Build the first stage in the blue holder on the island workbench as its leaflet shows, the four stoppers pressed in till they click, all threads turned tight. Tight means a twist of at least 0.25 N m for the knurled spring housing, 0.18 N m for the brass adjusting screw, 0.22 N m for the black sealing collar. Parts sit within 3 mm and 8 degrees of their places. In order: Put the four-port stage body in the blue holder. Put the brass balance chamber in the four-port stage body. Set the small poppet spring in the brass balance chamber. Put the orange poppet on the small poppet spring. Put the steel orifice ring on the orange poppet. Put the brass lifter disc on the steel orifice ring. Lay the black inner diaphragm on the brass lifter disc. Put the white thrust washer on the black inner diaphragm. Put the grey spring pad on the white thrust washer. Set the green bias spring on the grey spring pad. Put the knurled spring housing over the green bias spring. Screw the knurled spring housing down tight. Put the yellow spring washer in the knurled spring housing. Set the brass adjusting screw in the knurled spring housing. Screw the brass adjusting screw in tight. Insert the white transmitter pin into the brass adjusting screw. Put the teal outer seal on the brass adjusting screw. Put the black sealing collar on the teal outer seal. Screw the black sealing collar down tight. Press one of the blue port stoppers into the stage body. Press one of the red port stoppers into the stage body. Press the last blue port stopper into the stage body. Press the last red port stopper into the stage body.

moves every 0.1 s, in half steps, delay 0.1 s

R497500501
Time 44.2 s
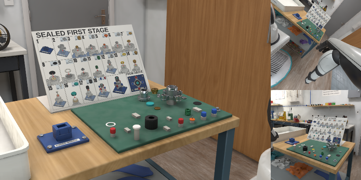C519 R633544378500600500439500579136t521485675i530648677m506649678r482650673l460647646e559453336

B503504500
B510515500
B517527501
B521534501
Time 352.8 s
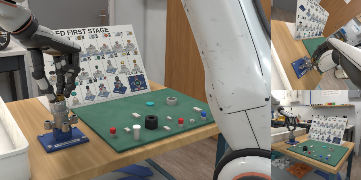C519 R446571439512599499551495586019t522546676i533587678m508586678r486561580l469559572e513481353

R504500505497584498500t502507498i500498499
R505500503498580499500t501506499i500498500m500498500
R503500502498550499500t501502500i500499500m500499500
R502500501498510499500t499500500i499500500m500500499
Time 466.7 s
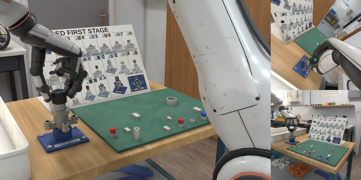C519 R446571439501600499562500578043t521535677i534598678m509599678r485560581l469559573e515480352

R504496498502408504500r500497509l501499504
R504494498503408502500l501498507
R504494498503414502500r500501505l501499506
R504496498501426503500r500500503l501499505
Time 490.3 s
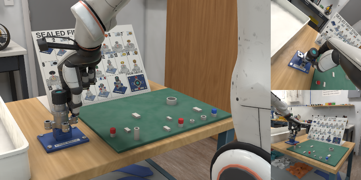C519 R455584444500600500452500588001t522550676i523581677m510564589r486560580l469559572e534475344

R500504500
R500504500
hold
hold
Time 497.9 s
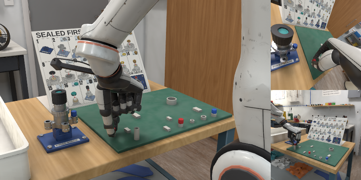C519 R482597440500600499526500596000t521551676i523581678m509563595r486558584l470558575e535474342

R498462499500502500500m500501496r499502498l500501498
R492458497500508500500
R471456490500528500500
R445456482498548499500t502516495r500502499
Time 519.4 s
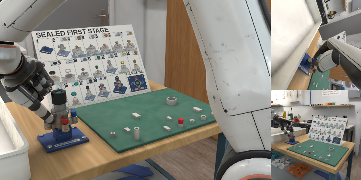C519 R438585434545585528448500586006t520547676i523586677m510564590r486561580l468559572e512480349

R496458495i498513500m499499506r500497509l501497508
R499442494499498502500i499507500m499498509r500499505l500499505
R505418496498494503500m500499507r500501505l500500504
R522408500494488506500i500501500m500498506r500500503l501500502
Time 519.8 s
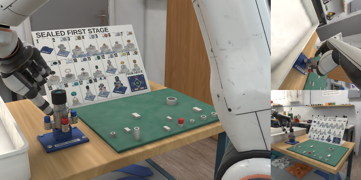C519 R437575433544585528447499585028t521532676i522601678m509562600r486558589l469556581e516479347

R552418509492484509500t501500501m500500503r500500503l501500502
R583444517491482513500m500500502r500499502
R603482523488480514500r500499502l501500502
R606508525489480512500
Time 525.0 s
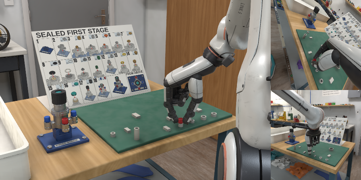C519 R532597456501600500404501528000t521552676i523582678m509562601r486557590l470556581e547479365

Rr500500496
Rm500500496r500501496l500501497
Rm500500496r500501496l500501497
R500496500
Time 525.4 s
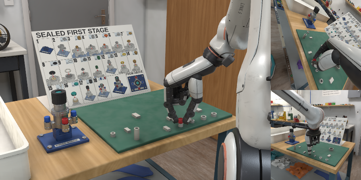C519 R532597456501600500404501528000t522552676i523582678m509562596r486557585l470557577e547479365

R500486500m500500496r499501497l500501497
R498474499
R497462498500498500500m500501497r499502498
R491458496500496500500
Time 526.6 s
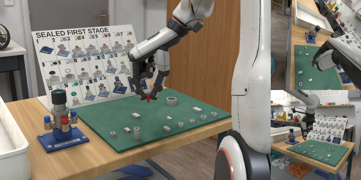C519 R505576455502600500400502502000t522552676i523582678m509564589r486560579l469560572e540478361

R404468493499476502500
R405470491499478502500
R404468493499478504500
R404468493499476504500
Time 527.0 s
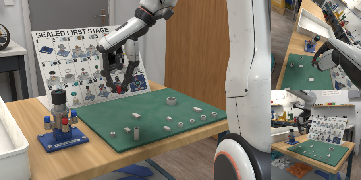C519 R483570453502600500401502484000t522552676i523582678m509564589r486560579l469560572e535479365

R405468494501476503500
R406468492501478503500
R404470493499476502500
R405480491499476502500
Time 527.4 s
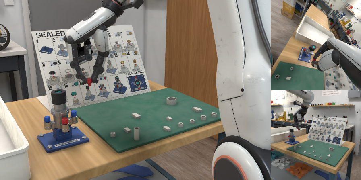C519 R462563452501600500406501467000t522552676i523582678m509564589r486560579l469560572e527483372

R415512486501478503500
R429544481501478503500
R457572481501484503500
R484582484501490503500
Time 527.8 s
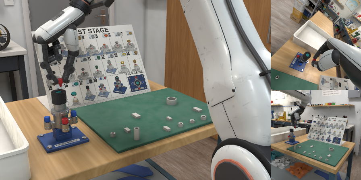C519 R442567449502600500414501449000t522552676i523582678m509564589r486560579l469560572e516491380

R502570487
R507550490
R506524494
hold
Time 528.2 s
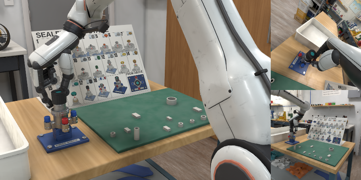C519 R441580446501600500415501447000t522552676i523582678m509564589r486560579l469560572e515491381

hold
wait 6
R503498499
hold
hold
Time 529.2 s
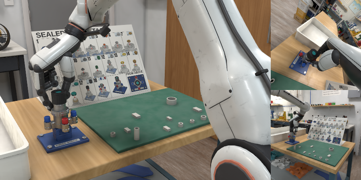C519 R441581446500600500415500447000t522552676i523582678m509564589r486560579l469560572e516491380

Rt504517495i502484495r499501500
hold
hold
R503500499
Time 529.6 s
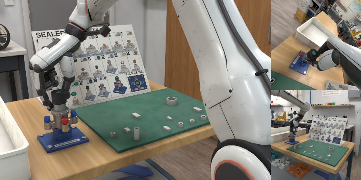C519 R441581446500600500415500447000t523553677i523583678m509564589r485561580l469560572e516491381

R503502502t501516494
R503504502
R503504499
R501504498
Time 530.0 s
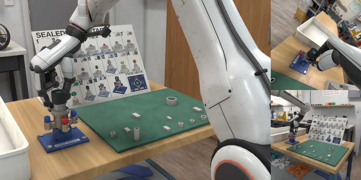C519 R442582447500600500415500447000t523553676i523583678m509564589r485561580l469560572e516491381

R501502498
R501502498
R501502498
R501504498
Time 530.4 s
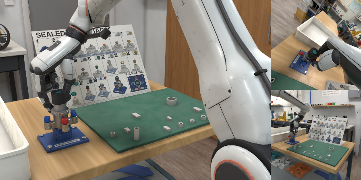C519 R442583447500600500415500447000t523553676i523583678m509564589r485561580l469560572e516492381

R503504499
R503504499
R503504499
R503506499
R503508499
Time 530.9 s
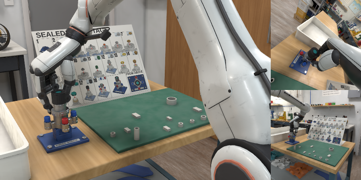C519 R441584447500600500415500447000t522553676i523583678m509564589r485561580l469560572e515492381

hold
hold
hold
Ri503482493
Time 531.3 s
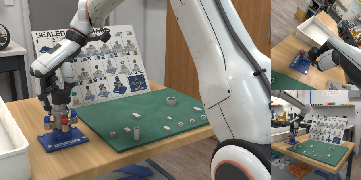C519 R442585447500600500415500447000t522553676i523583678m509564589r485561580l469560572e515492382

Rt503526490i505472488m500500501
Rt503530488i505468486
R502500497t503531488i505468486
R502502497
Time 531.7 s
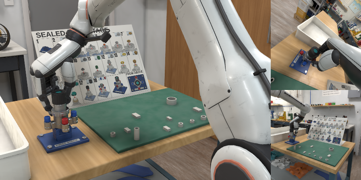C519 R442585447500600500415500447000t520553676i529581678m509564589r485561580l469560572e515492382

R502504497t509531488
R500506500
R502510501
R503512499
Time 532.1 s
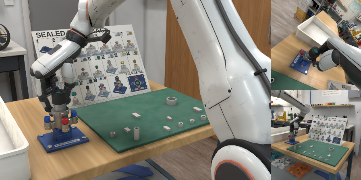C519 R442586447500600500415500447000t519553676i525581678m509564589r485561580l469560572e515492382

R503516499t509532487i503470486m500500499
R503520499
R501522498
R502526497t505532487
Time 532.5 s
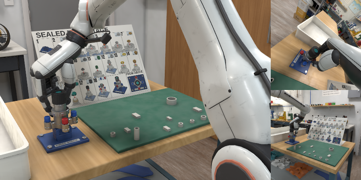C519 R441586447500600501415500447000t520553676i528581678m509564589r485561580l469560572e515492382

R504528498
R501498498500500500500
hold
hold
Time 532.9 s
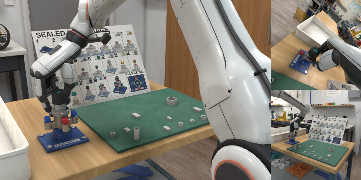C519 R441586447500600500415500447000t519553676i528581678m509564589r485561580l469560572e515492382

R504500498
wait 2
Rt504524491i500476490
R504500498498500499500t501508498i499492498
Rt500499500i500501500
Rt500499500i500501500
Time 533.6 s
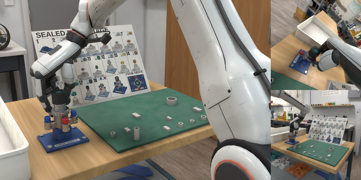C519 R441586447500600500415500448000t519552676i527582678m509564589r485561580l469560572e515492382

Rt501498500i501501500
hold
R501498498t501498500i500501500
R500486500t501491500i499509500m500498505r500498503l500499502
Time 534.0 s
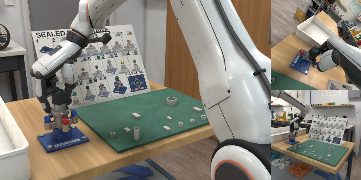C519 R442586447500600500415500447003t519550676i528584678m509564589r485561580l469560572e515492382

R499474502t501486500i498517499m500499508r500499505l501497507
R499464504t502483500i495520499m499499508r501496507l500498505
R499456504t501484500i495516500m499500509r501498508l501498507
R497438508i496508500m500500508r500500505l501499506
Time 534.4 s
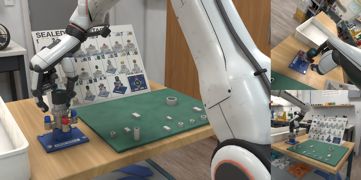C519 R441581448500600500415500447028t521534676i524603677m509563597r486557586l469557578e516492381

R496422507m500499507r500501505
R498410506i499500500r500500503
R502406504r500500503l501499502
R512412496498502499500r500499502
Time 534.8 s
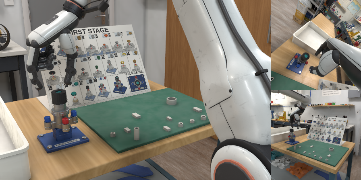C519 R440561449500600500415500447037t521526676i521607678m509561605r486558593l470556584e516491380

R521424487
R523454484
R520486485
R512504489
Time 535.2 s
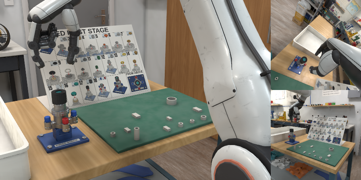C519 R444550447500600500414500448037t521526676i521607678m509561605r486557594l470555585e518489378

hold
hold
hold
hold
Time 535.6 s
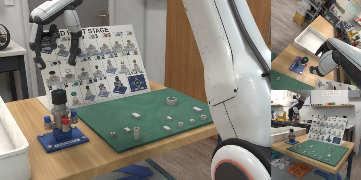C519 R445551446500600499414500448037t521526676i521607678m509561605r486557594l470555585e519488377

hold
hold
hold
hold
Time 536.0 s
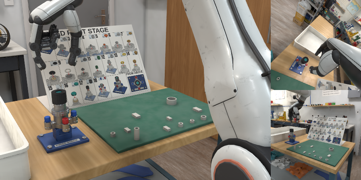C519 R445551446500600499414500448037t521526676i521607678m509561605r486557594l470555585e519488377

hold
hold
hold
hold
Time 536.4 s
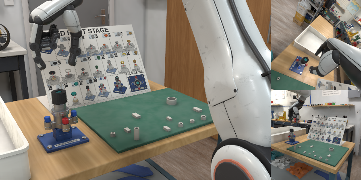C519 R445551446500600499414500448037t521526676i521607678m509561605r486557594l470555585e519488377

done
